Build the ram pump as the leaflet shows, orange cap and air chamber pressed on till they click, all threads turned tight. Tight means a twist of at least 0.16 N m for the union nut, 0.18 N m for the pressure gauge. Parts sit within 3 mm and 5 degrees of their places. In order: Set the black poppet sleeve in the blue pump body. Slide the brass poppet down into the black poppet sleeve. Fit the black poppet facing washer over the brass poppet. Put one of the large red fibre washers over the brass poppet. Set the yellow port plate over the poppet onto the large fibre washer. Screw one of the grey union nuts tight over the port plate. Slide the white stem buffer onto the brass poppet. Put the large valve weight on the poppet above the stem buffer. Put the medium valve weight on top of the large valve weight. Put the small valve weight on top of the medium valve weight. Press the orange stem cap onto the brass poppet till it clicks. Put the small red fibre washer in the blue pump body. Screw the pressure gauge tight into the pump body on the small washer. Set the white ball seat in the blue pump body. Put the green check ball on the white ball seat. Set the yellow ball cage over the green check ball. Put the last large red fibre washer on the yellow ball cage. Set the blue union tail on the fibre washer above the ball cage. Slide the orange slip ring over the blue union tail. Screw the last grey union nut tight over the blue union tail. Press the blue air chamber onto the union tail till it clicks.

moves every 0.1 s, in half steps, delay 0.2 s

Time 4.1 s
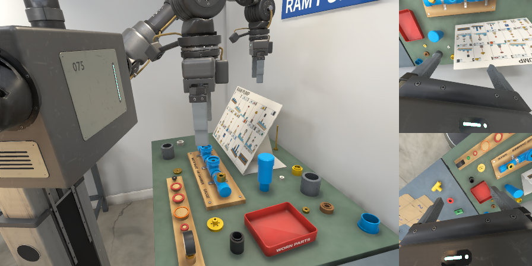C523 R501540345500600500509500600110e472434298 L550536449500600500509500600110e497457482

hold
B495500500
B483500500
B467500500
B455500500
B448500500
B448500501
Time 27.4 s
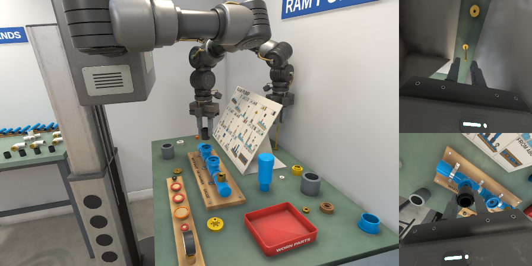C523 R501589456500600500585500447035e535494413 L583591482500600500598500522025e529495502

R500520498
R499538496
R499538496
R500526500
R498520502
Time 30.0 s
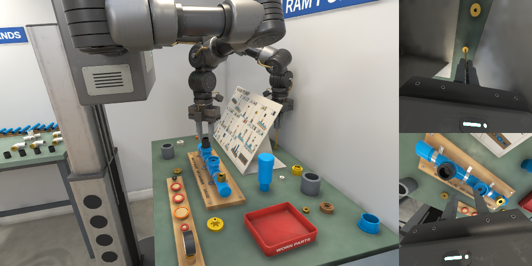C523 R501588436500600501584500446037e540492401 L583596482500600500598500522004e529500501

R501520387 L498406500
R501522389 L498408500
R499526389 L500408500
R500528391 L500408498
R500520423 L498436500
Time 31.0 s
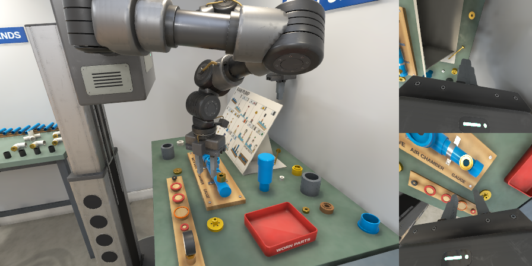C523 R500596394500600501584500446037e543503357 L582564482500600500598500522000e528476507

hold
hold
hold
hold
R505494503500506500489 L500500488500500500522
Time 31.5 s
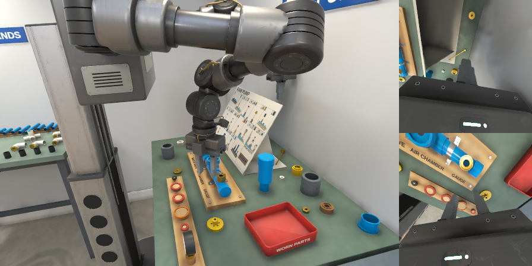C523 R501596394500600500584500446037e543503358 L582564482500600500598500522000e528476507

R513488504500514500500 L498500472
R521480505500522500500 L497498456
R526476508500528500500 L498498448
R528472512500532500500 L499500443
R528472512500532500500 L498502448
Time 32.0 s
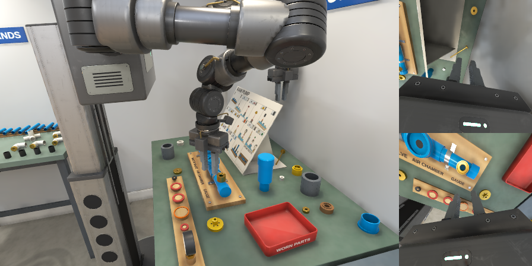C523 R504593395500600500578500437026e544500357 L582564476500600500598500522022e529477503

R530472512500532500500 L498500458
R530472512500532500500 L499500470
R530472512500532500500 L500500484
R530474512500532500500
R530474514500532500500
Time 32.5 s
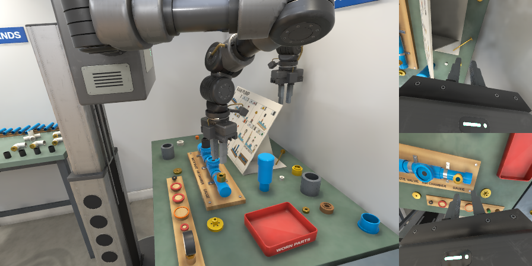C523 R511586398500600500557500418026e544491355 L582564465500600500598500522022e529478493

R528472512500532500500
R528472512500530500500e496464503
R528474510500528500500
R522480509500524500500
R515486506500516500500
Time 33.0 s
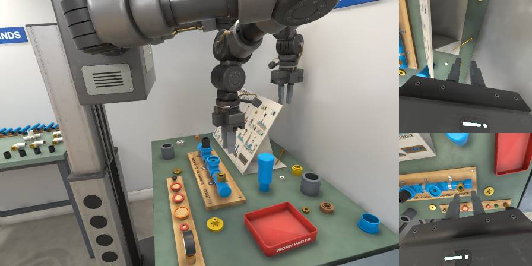C523 R519579401500600500532500405026e543482353 L582564465500600500598500522022e529479492

R507492503500508500500
hold
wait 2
L498500500
R496500501 L494500503 B502500498
R490500502 L488500504 B505500496
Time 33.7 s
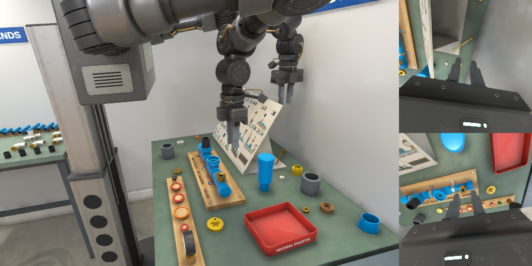C523 R522577402500600500522500402026e543479353 L582564465500600500598500522022e529479492

R486500502 L486500504500498500500 B507500494
R486502504500498500500 L483500507 B508500493
R484502504 L481500507 B509500492
R483500505500498500500 L477498510500498500500 B510500491
R483498507500496500500 L477500512500496500500 B509500492
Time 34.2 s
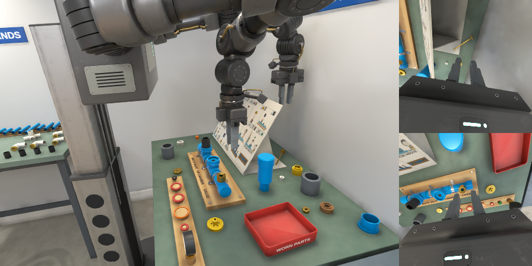C523 R521577401500600500521500402026e544479353 L582564464500600501598500521022e532477496

R487498508 L480500513 B508500493
R491500507500498500500 L484500515500498500500 B506500495
R493500507500498500500 L488498512500498500500 B504500497
R497500507 L492498511
R499498506500498500500 L495498509500498500500
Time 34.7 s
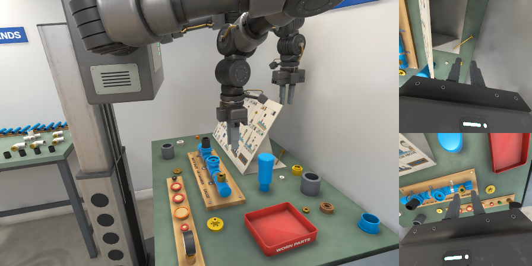C523 R522577401500600500520500402026e547479354 L583564463500600500598499520022e539476502

L497498507
R500500502500498500500 L499500506
hold
hold
hold
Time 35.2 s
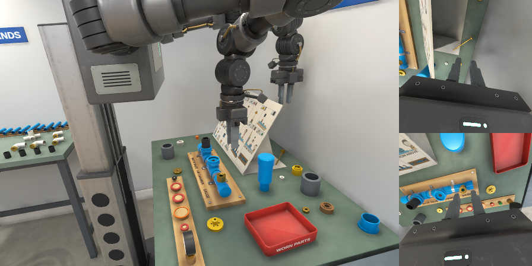C523 R521577402500600500522500402026e548479355 L582564465501600500598499521022e539476504

hold
hold
hold
hold
hold
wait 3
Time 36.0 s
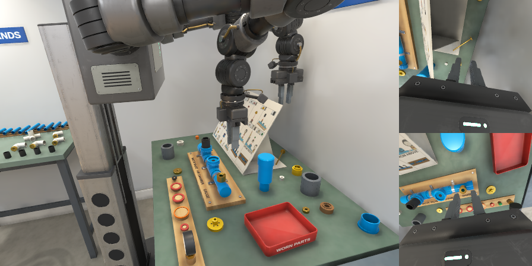C523 R522577402500600500522500402026e548479355 L582564465500600501598499521022e539476504

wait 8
L502518500
L504538501
L507560505
L511572504
L509580503
L504580501498502500500
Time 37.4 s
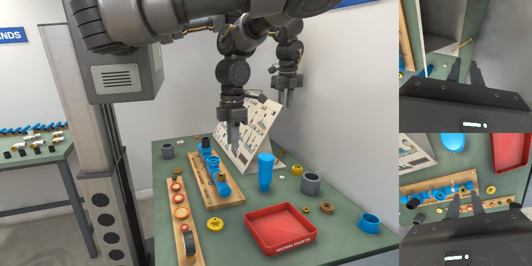C523 R522577402500600500522500402026e548479355 L583571465500600501598499522022e539481504

L500574500500514500500
L500566500500528500500
L500554500500538498500
L500544500500540498500
L500538500500540500500
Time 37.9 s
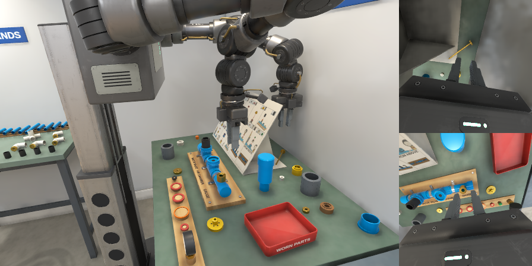C523 R522577402500600500522500402026e548479355 L584590466500600500599500512022e540494499

L500534500500538500500
L500532500500536500500
L498532500500536500500
L500532500500534500500
L500534500500534498500e495530495
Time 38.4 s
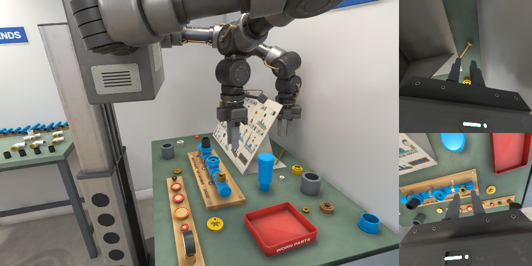C523 R522577402500600500522500402026e548479355 L584601466500600500597500477022e539500496

L500538500500530498500e495540493
L498542500500524500500e492542487
L500538500500516500500e491538483
L500530500e492532487
L500516500
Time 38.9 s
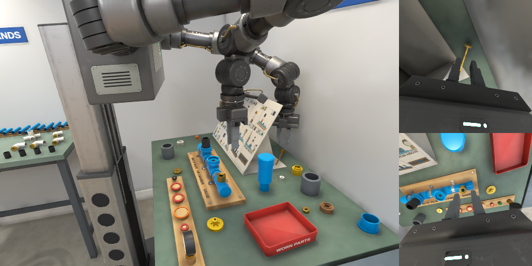C523 R522577402500600500522500402026e548480355 L584610466500600500587500451022e538508493

hold
L500500500
L500500500
hold
L500506500
L500518500500502500500
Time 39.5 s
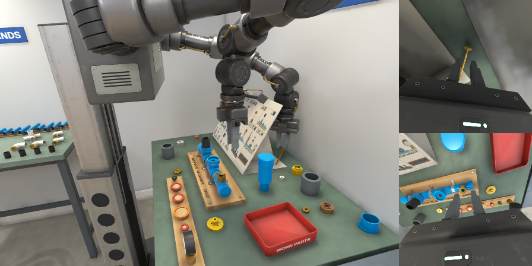C523 R522577402500600500522500402026e548479355 L584614466500600500586500448022e537513491

L498530500
L498536500500502500500
L500532500
L500526500
L500516500500500500478
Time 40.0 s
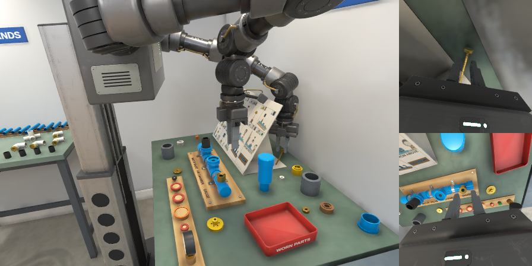C523 R522577402500600500522500402026e548480355 L584620466500600500585500448022e535517488

L500508500
hold
hold
hold
hold
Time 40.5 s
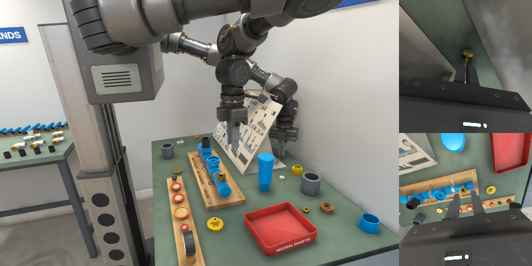C523 R522577402500600500522500402026e548479355 L584623466500600500585500447005e533521484

L500492500
L500478500
L500460500500496500500
L498446500500490500500
L498440502500478500500
L498442500500466500500
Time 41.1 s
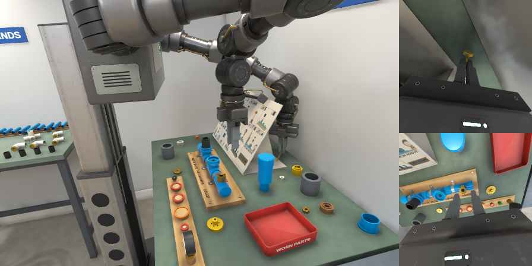C523 R522577402500600500522500402026e548479355 L584618466500600500586500449004e535517488

L498448500500456502500
L500452500500450502500
L500454500500448500500
L500452500500448500500
L498448500498450500500
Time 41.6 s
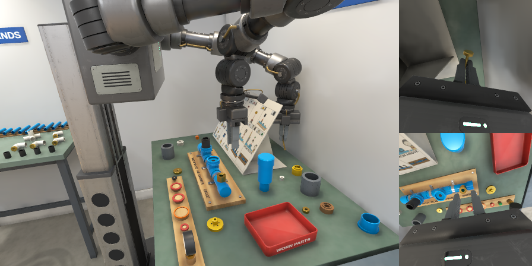C523 R522577402500600500522500402026e548480355 L584604466500600500598500482004e538508496

L500438500500452500500e503460520
L500426500500464500500e507440517
L498416498500482502500e504426512
L498410500e504420512
L500408500e502420510
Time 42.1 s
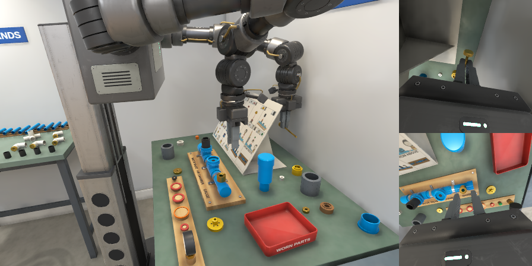C523 R522577402500600500522500402026e548479355 L584588466501600500598499520004e540499501

L498412500500500500500e497426505
L496410499e493422505
L488412500e489418508
L479412497e485418510
L473426498e486434512
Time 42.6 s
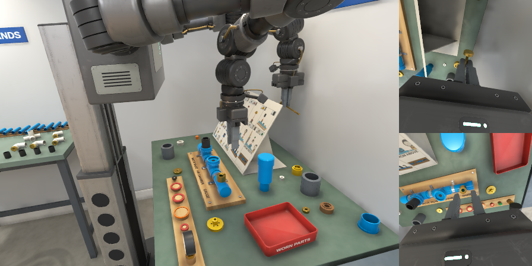C523 R522577402500600500522500402026e548480355 L583565466501600500598499522004e539479504

L475446498e487452510
L484470498
L494488499
hold
L500500500
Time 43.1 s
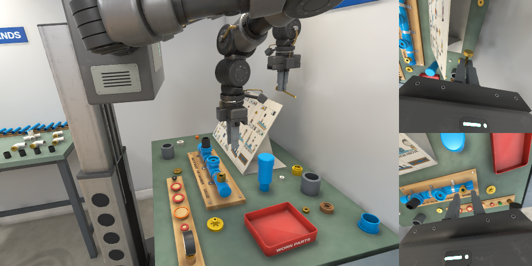C523 R522577402500600500522500402026e548480355 L578551465500600500598500522004e536463507

hold
L496500501
L483498496
L467498493
L448496490492500499500
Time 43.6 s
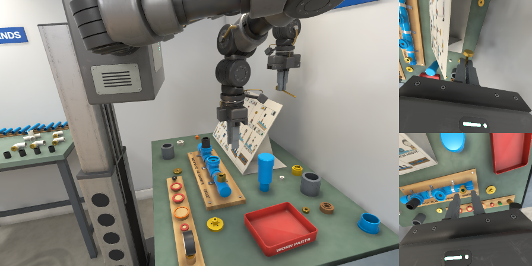C523 R522577402500600500522500402026e548479355 L578551465500600500598500522004e536463507

L433496488483500496500
L427498489475500494500
L426500489467500493500
L431502488461500494500e470530612
L433504488458500492500e466542608
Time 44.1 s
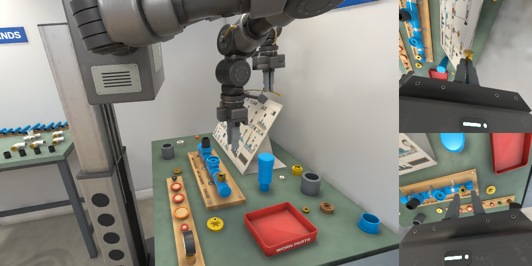C523 R522577402500600500522500402026e548480355 L563550462504599487598499522004e534464521

L437506487458500492500
L438508489460500492500
L440510489460500492500
L442510489458500490500
L442512491458502490500
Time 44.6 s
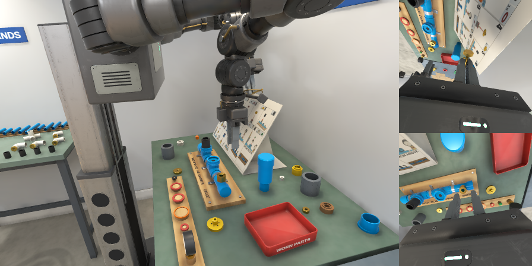C523 R522577402500600500522500402026e548480355 L546551460510588454598500522004e526476548

L444512492460502490500
L444516492460500492500
R500496500 L446518490460500492500
R499482504 L446520492460500490500e417590553
R496464511 L446520492460500490500e416586543
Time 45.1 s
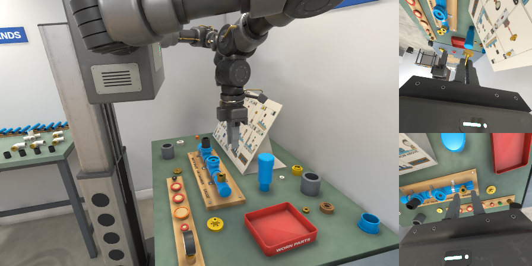C523 R522577402500600500522500402026e548480355 L531555458516565426598500522004e511497568

R489444524 L444524492458500490500e414586533
R483430537 L445526494458500490500
R479428550 L447530496460500490500
R475434558 L446532494460500492500
R471444565 L448536494460500492500
